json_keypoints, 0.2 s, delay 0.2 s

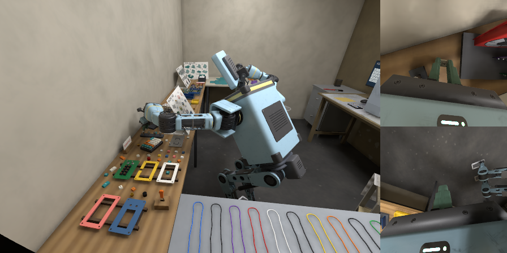R 461 -412 192, -1 0 -100, -98 22 1, 0. L 658 482 31, 44 8 -89, 18 -98 0, 17. Base. Camera -435 1009 645, 66 -60 -46, -68 -74 -1
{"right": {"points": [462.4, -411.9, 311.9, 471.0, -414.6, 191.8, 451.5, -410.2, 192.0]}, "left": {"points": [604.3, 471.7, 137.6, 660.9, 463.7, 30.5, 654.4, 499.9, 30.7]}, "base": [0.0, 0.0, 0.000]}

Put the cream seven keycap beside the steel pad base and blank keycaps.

{"right": {"points": [461.9, -412.0, 312.2, 470.6, -414.7, 192.1, 451.1, -410.3, 192.3]}, "left": {"points": [524.2, 465.2, 187.7, 578.6, 476.9, 80.9, 571.0, 495.5, 81.0]}, "base": [0.0, -0.2, 0.000]}
